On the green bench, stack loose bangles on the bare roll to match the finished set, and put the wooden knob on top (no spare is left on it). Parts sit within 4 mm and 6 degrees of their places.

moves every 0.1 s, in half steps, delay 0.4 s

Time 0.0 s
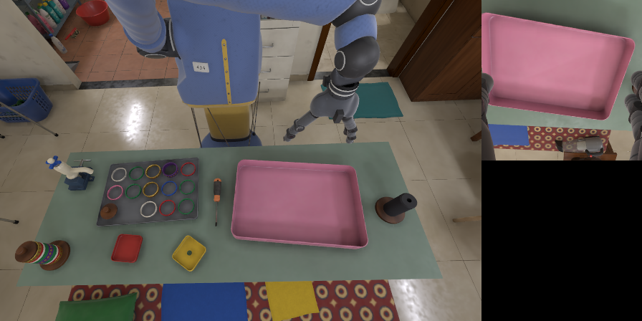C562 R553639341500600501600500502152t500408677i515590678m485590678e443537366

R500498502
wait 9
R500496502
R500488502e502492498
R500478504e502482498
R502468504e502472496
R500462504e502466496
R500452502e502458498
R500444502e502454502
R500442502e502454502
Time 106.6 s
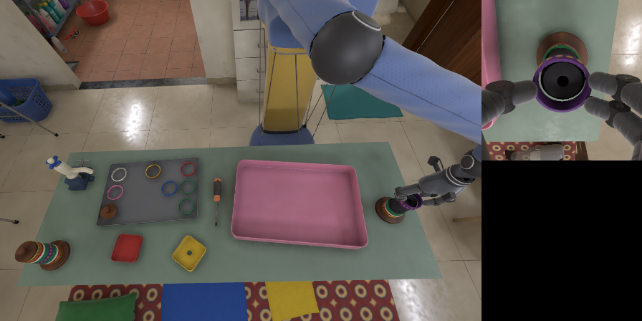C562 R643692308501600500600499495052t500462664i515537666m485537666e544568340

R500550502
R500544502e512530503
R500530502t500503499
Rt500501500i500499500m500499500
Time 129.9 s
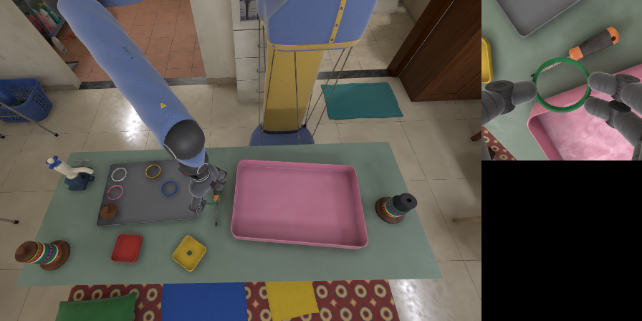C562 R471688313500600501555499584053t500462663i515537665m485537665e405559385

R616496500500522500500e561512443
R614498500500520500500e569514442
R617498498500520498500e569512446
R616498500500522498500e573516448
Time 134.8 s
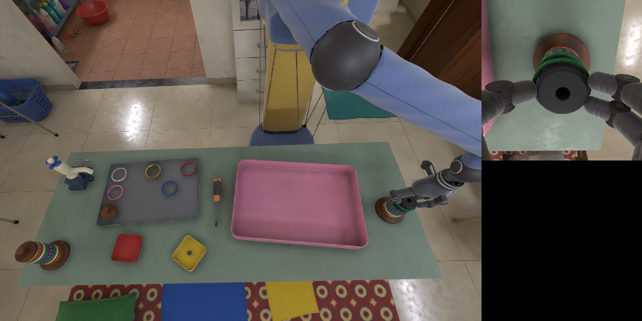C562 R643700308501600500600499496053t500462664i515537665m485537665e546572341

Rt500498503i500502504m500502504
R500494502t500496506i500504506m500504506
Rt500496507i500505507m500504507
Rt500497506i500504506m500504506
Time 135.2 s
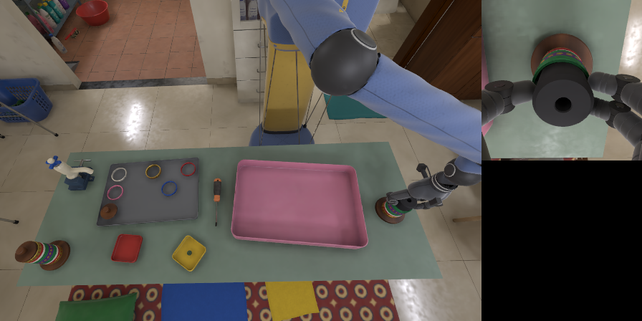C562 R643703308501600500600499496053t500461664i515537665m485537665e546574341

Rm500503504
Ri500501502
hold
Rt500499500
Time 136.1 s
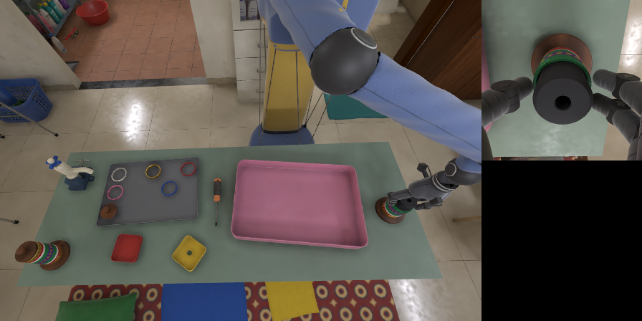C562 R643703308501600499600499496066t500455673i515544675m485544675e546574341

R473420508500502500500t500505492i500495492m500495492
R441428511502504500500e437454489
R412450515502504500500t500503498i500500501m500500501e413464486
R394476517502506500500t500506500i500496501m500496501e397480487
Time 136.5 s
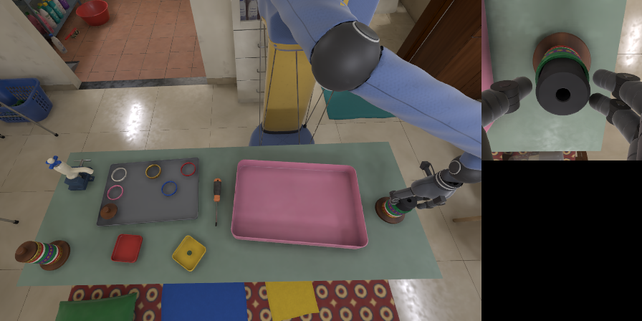C562 R643695308501600499600499496067t500455673i515544675m485544675e544567340

R386492518502508500500t500500499i500499497m500499497
R386498520502508500500t500501501i500497498m500497498
R388500520502508502500t500495502i500502498m500502498
R388500520502508502500t500499500i500501500m500501500e393494505
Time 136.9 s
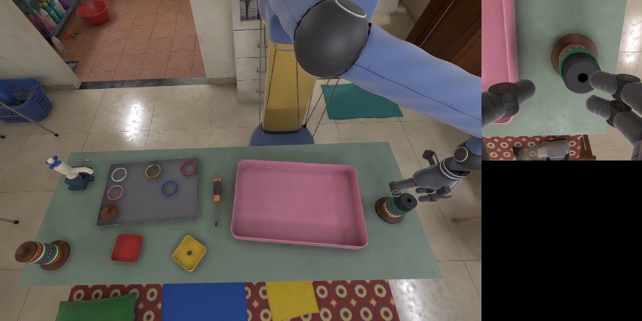C562 R629683311502600499600498493058t500460666i515541670m485541670e526559337

R390498519502508502500t500505498i500496499m500496499e393490509
R390498521502508500500t500500498i500500499m500500499e394494513
R388496518502508502500
R388500518502508502500t500497499i500502499
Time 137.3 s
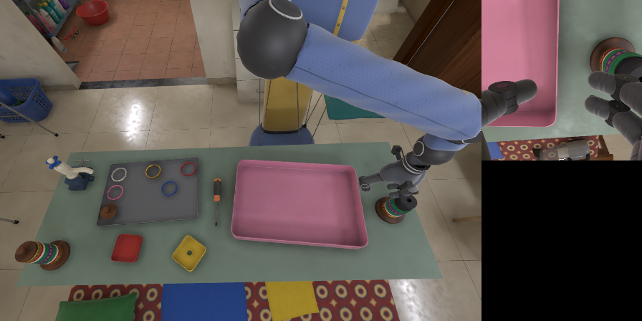C562 R605682314502600499599498487056t500460668i515538668m485538668e501557337

R390498519500508500500
R390498519500508500500e395500531
R390496519502508502500e403492534
R390496519502508502500e404496538
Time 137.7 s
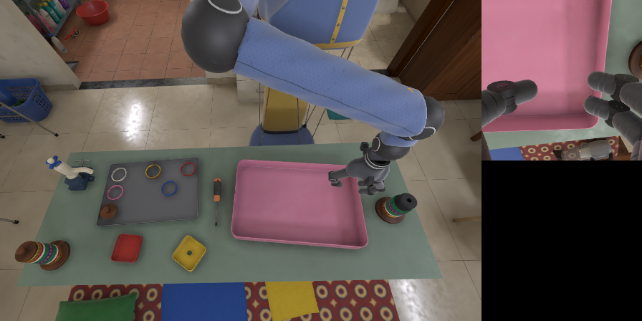C562 R581682318501600499598498481055t500461665i515538667m485538667e478556341

R390500521502508502500e400500544
R390498521500508500500e401498550
R390498519500508500500
R388496518500508502500
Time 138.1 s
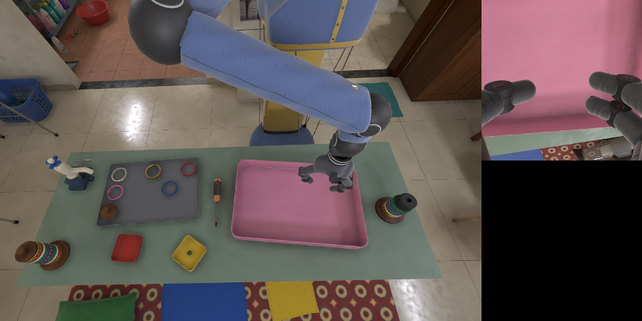C562 R557682321502600499597498476056t500460665i515538666m485538667e456555348

R390498519502508502500
R392498519502506500500e414500563
R390498519500508500500e412498571
R390496521500508502500e415502573
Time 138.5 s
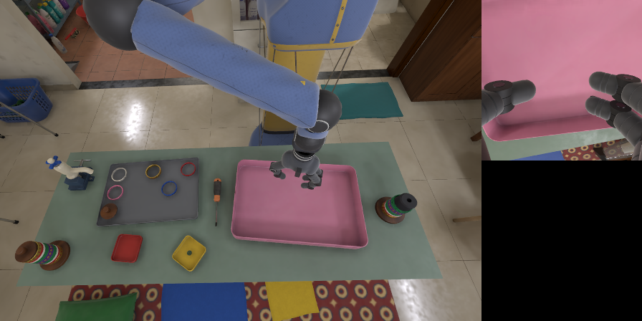C562 R533682325502600499595498470056t500460665i515538666m485538667e435555360

R390496521500508502500e417506577
R390496517500508502500e423506578
R390498519500508500500e427506582
R390498519502508500500e431508582
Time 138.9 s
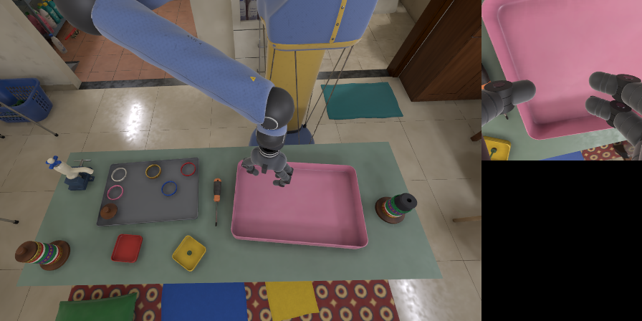C562 R509683328502600499594498465056t500460665i515538666m485538667e416555375

R390496519500508502500e437510583
R390498519500508502500e445510580
R390498519500508502500e444512586
R390496519500508502500e451510582
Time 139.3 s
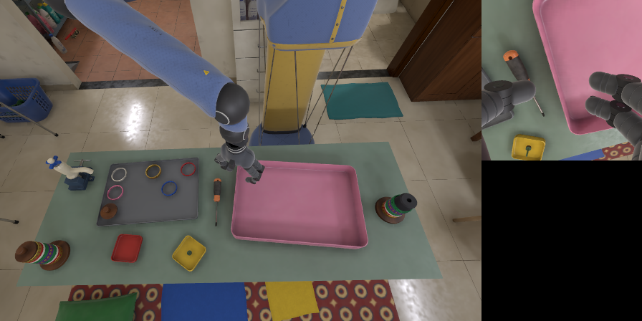C562 R485682332502600499591498460056t500460665i515538666m485538667e400555392

R392498521500508502500
R390496519500508502500
R390498519500508500500
R390496519500508500500
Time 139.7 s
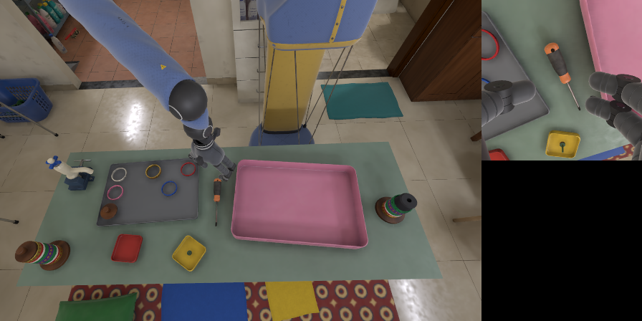C562 R465682335502600499589498455056t500460665i515538666m485538667e391557406

R392496519500508502500e474508568
R392496519500508502500
R390496517500508502500
R390498519500508502500
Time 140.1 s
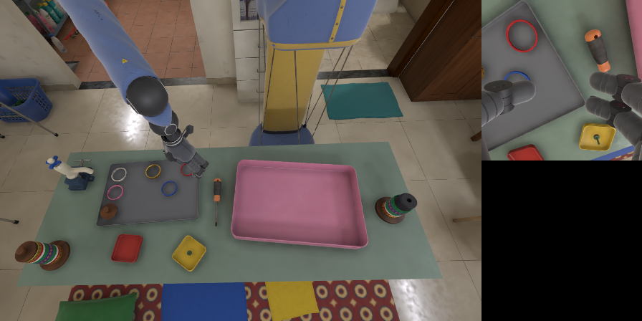C562 R438682339502600499586498449056t500460665i515538666m485538667e380561428

R390498519500508502500
R390498519500508502500
R390500519500508502500
R392502519500508502500
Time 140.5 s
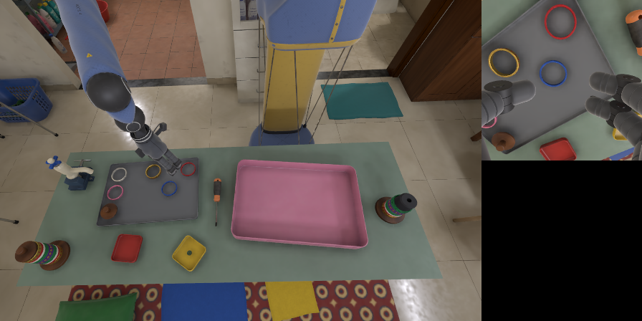C562 R414682342502600499583498444056t500460665i515538666m485538667e376564442

R392510519500508502500
R392520519500508504500
R398534517500508504500
R404546516500508502500
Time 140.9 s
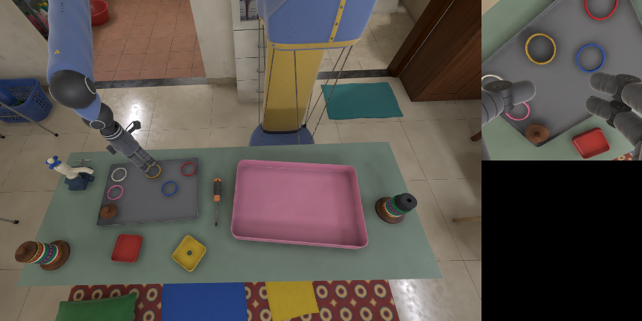C562 R390683346502600499580497440056t500460665i515538666m485538667e373567451

R417564513500508502500
R431580512500506502500e505500466
R443588509498506504500e508502457
R451586508498506504500
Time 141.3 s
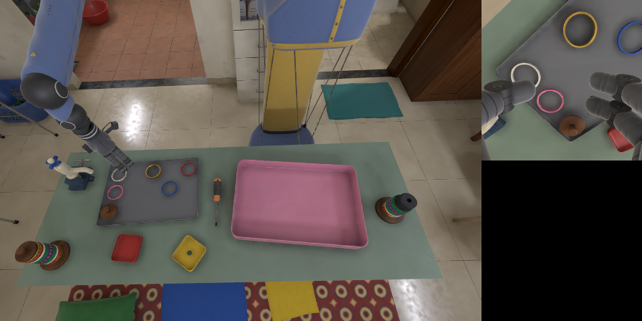C562 R367689349502600499576498435056t500460665i515538666m485538667e373569454

R469576507
R486558505
R498532502e506520480
hold
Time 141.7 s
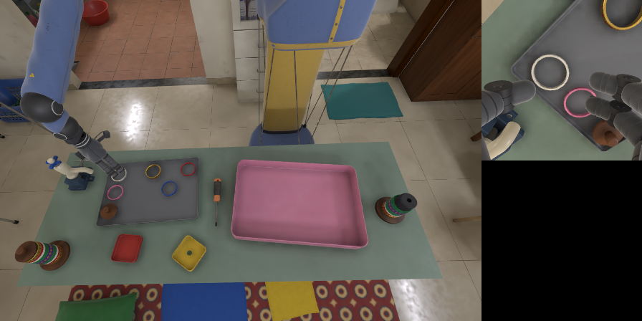C562 R352706351502600499573498432056t500460665i515538666m485538667e374570446

hold
hold
hold
hold
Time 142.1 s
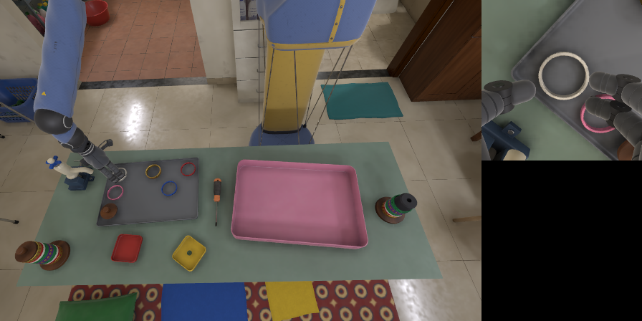C562 R349717352501600500572499431056t500460665i515538666m485538667e375572443

R504496502
R506496503
hold
hold
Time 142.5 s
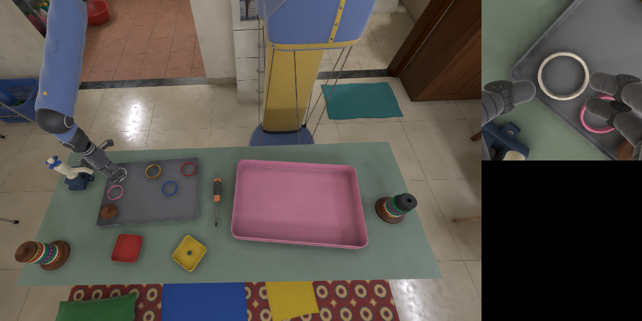C562 R349717352501600499572499431056t500460665i515538666m485538667e375573444

hold
R502512500
R504528500e508522477
R504534500
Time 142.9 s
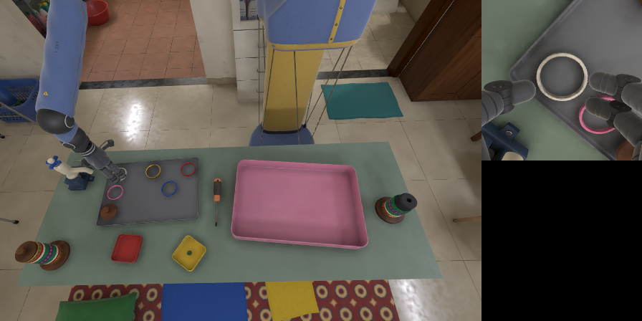C562 R349718352501600499572499431056t500460665i515538666m485538667e375573444

R504528502
R502512500
hold
R502498504
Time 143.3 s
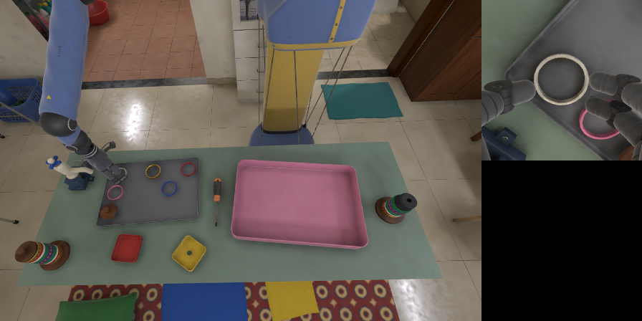C562 R349722352501600499572499431056t500460665i515538666m485538667e376574442

Rt500501500i500499500
R502498502t500504499i500497500m500497500
Ri500497499m500497499
Rt500504499
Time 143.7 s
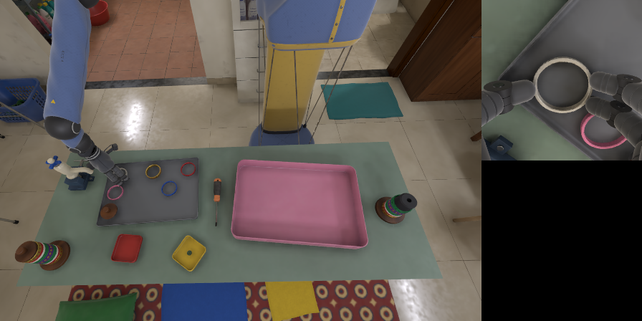C562 R350725351501600499572499431056t500460664i515539666m485539666e376576441

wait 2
R502486502
R504472502i500497500
R506454503
R514436501t500503499m500498500
R532416499500498500500t500504499i500497499m500497500
R551404496t500504498
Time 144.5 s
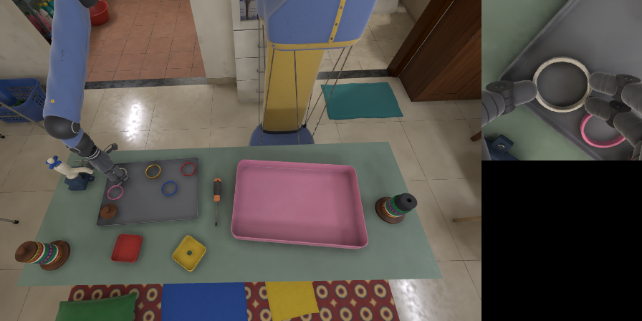C562 R350723351501600499572499431052t500462664i515537665m485537666e376575442

R563404491500494500500t500505498i500496499m500496499
R573410490502492498500i500495499
R587424488502492498500
R600442485502492498500
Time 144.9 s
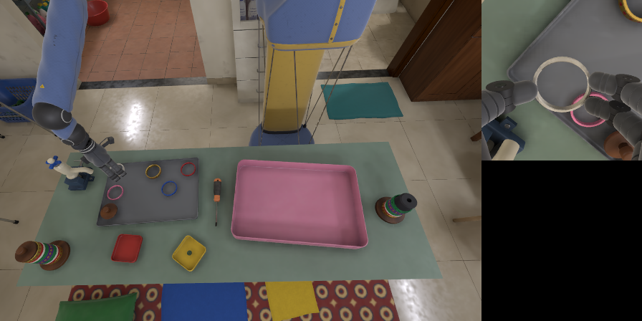C562 R355707351500600498573498432052t500462664i515537666m485537666e374572450

R610458485502492498500e504490478
R616470486502492500500e505488470
R618482486502492500500e509490465
R616490484500492498500e510496459
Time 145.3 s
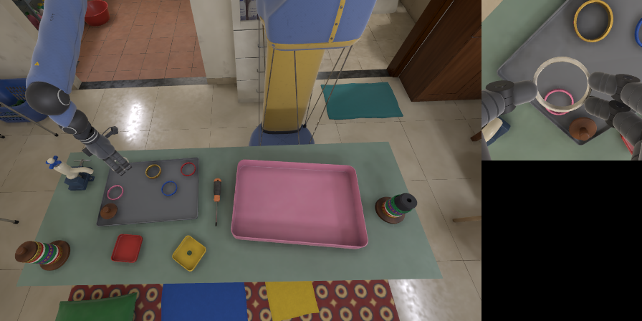C562 R372691348501600498577498436052t500462664i515537666m485537666e373570454

R616492484500490498500e510496455
R616496484502490498500e511494445
R618498486502492498500e515494441
R616496486500492498500
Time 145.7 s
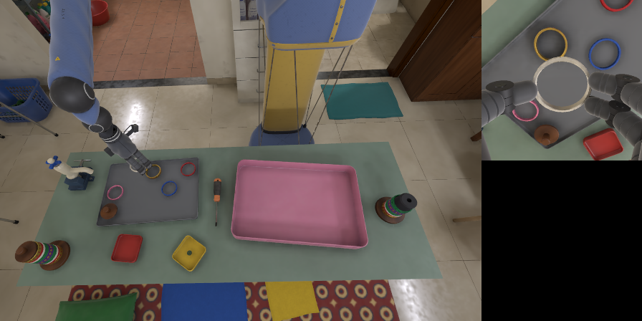C562 R396687345500600498580499440052t500462664i515537666m485537666e374568448

R616494484500492498500
R616496486500492498500
R616498484500492498500e524494432
R616498486500492498500e533494425
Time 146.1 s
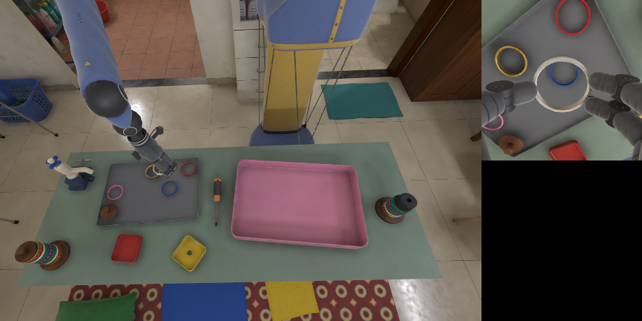C562 R420687341500600499584499446052t500462664i515537666m485537666e377567436

R616496486500490500500e533494425
R614498486500490500500e537498423
R616496486500492498500e541500423
R616496486500492498500e545498422
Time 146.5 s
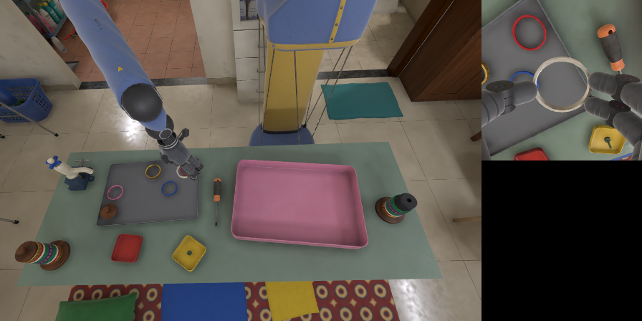C562 R441687338501600499587499450052t500462664i515537666m485537666e381566425

R616498486500492498500e549502422
R616496484498492500500e557500419
R616498486500492500500e559506419
R614494484500492498500e563504423
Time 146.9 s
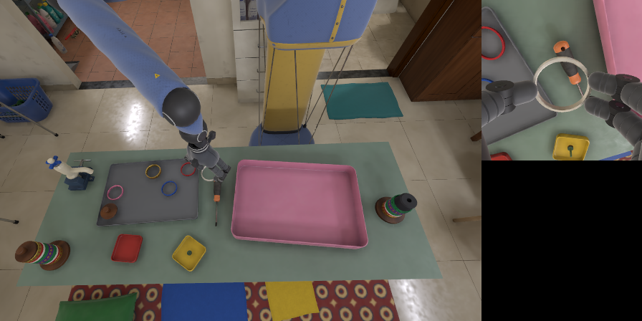C562 R468688334501600500590499456052t500462664i515537666m485537666e392565403

R616496484500492498500e567502423
R615500488500490500500e573510424
R616494484498490500500e577504426
R616496484498492498500e580502431
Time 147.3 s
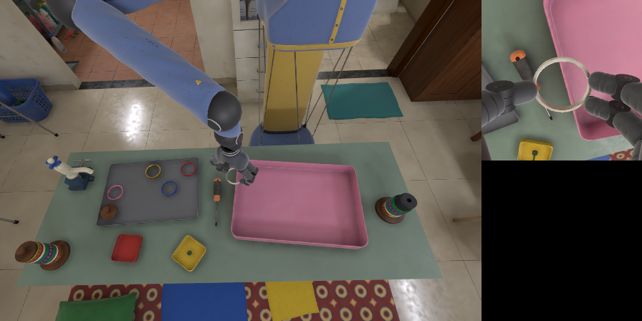C562 R492687330501600499592499462052t500462664i515537666m485537666e406564385

R614498486500492498500
R614498486500492500500
R614498486500492500500
R616496484498492500500e597498442
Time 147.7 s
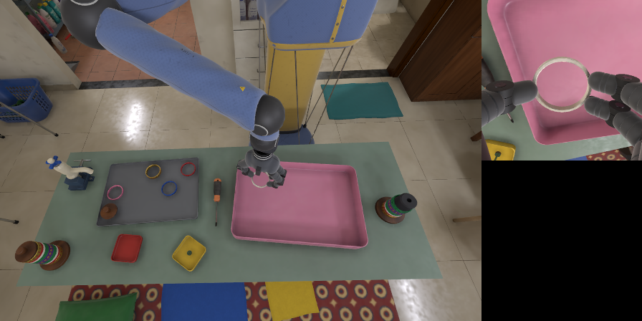C562 R517687327501600499595499468052t500462664i515537666m485537666e423564368

R614498486498492498500e607472445
R616496486498490498500e611470449
R614494486500492500500e606486455
R616496486500492500500
